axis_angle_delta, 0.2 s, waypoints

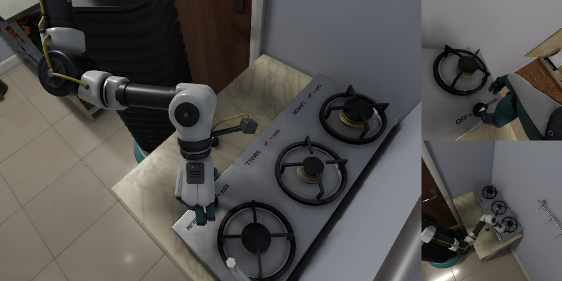R 377 -618 136, 1 1 -100, 9 -100 -1, 52, tips 15 14 125, 24 81 126, 6 81 126, -10 40 66, -22 40 59. Base. Camera 461 -792 683, -16 51 -84, 98 15 -9

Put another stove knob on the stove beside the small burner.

position: -1.7 4.6 0.3; rotation: 0.00 0.06 -1.00 8.5; gripper: 5.4; thumb: 0.0 -0.1 0.0; index: 0.0 0.1 0.0; middle: 0.0 0.1 0.0; ring: 0.0 0.0 -0.1; little: 0.0 0.0 0.0
base: 0.0 0.0 0.0
